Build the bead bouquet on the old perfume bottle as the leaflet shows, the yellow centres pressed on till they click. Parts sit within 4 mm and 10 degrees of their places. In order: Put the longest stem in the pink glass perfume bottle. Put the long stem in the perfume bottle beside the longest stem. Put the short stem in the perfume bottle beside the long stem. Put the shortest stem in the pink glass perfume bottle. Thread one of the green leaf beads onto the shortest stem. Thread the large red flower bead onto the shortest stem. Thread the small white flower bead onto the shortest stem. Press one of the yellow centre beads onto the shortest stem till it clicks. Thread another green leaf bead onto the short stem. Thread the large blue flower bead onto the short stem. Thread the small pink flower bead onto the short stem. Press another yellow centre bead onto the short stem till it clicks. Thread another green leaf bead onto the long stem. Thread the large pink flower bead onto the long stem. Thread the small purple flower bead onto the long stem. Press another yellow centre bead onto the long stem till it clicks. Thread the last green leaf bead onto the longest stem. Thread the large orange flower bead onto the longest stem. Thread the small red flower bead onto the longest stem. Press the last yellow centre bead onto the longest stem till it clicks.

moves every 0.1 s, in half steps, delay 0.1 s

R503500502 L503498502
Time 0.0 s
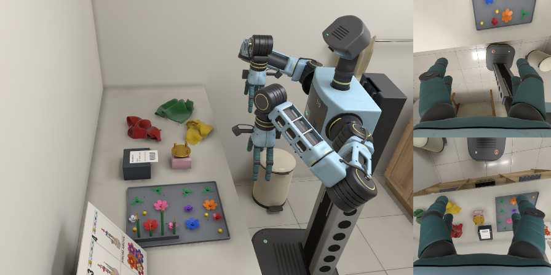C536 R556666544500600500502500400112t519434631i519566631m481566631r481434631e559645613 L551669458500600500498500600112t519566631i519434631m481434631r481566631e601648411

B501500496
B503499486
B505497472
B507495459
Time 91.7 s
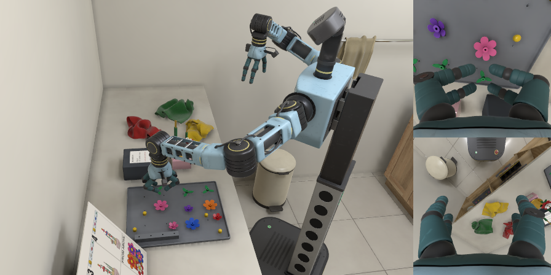C536 R563666602500600500447500415112t519434631i519566631m481566631r481434631e604645657 L470739487501600501403501475018t519517609i519483609m481483609r481517609e536663455

L450554410498518503500
L458548423498514503500
L468534444
L481524465
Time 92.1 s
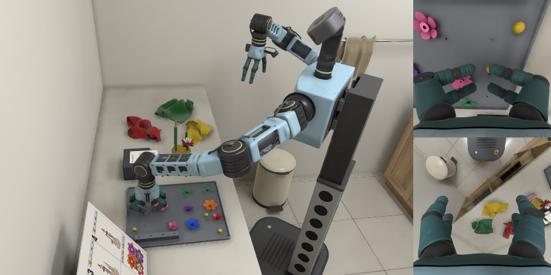C536 R563666602500600500447500415112t519434631i519566631m481566631r481434631e604645657 L462748472501600500401501484018t519517609i519483609m481483609r481517609e533668459

L491510484
L498504496
hold
hold
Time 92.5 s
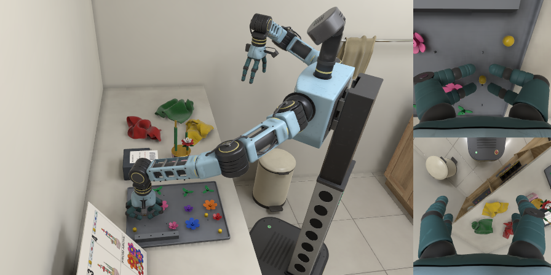C536 R563666602500600500447500415112t519434631i519566631m481566631r481434631e604645657 L460750470500600500401500484018t519517609i519483609m481483609r481517609e532669460

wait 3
L501502498
L499506497
L499510497
L500510500e489502512
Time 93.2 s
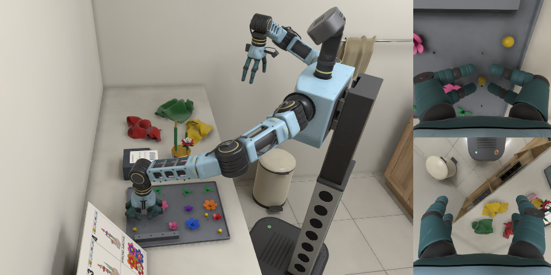C536 R563666602500600500447500415112t519434631i519566631m481566631r481434631e604645657 L460751469500600500401500484018t519517609i519483609m481483609r481517609e532669461

L502510501
L502510501502498501500
L504512501
L504512501500498500500
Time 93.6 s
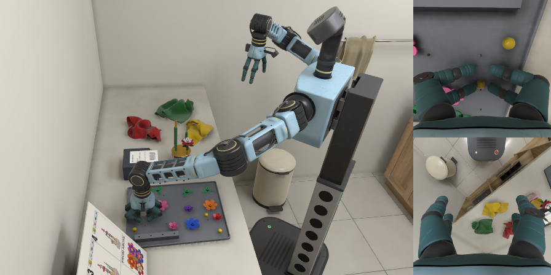C536 R563666602500600500447500415112t519434631i519566631m481566631r481434631e604645657 L459753470500600500401500484018t519517609i519483609m481483609r481517609e531670462

L504510501t500495500i500505500m500505500r500495500
L502506501500502500500
L502498501500500500500t500495500i500505500m500505500r500495500
Lt500495500i500505500m500501500r500499500
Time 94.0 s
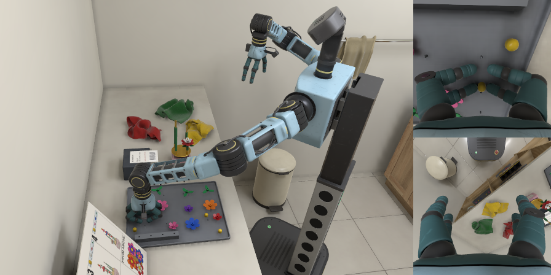C536 R564666602500600500447500415112t519434631i519566631m481566631r481434631e604645657 L459754470500600501401500484010t519513609i519487609m481486609r481514609e530670463

L503498499t500495500i500505500m500499500r500501500
Lt500495500i500505500r500501500
Lt500495500i500505500
Lt500499500i500501500m500501500r500499500
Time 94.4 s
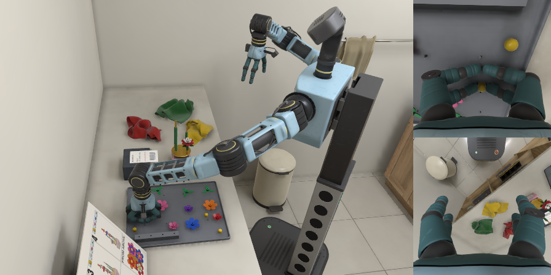C536 R563666602500600500447500415112t519434631i519566631m481566631r481434631e604645657 L459754470500600501401500483000t519507609i519492609m481486609r481514609e531670462

Li500500499m500502499r500498499
Lt500500499i500501499m500503499r500497499
L502490501
L503478502
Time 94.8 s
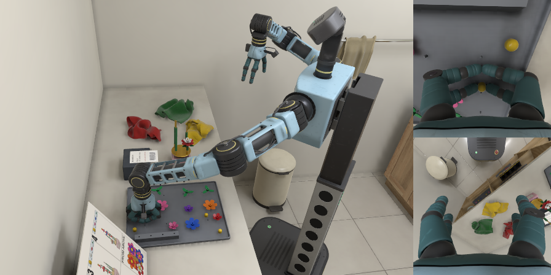C536 R563666602500600500447500415112t519434631i519566631m481566631r481434631e604645657 L459754469500600500401500483000t519507609i519492609m481486609r481513609e531670462

L508462513
L520448531499498502500
L533438554500492500500
L547436576500482500500
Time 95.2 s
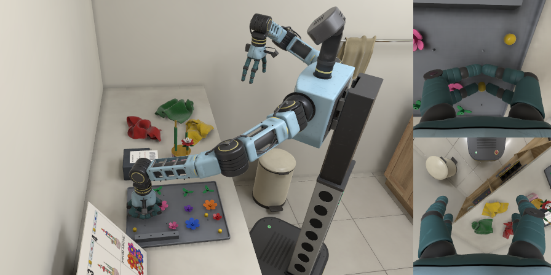C536 R563666602500600500447500415112t519434631i519566631m481566631r481434631e604645657 L461747473499600500402499482000t519507609i519493609m481487609r481513609e534666458

L555434593501472498500
L559436601501468498500
L559436604501466498500
L559438604501466498500
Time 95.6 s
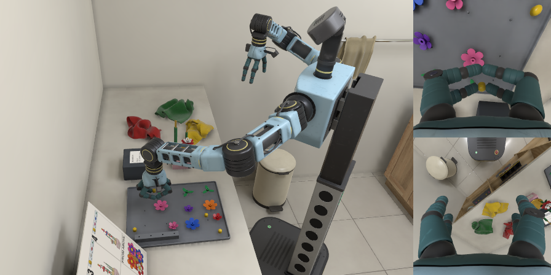C536 R563666602500600500447500415112t519434631i519566631m481566631r481434631e604645657 L470736489499600500406499467000t519507609i519493609m481487609r481513609e537662454

L561438605501466498500
L561438605501466498500
L562440608501466498500
L562442608501466498500
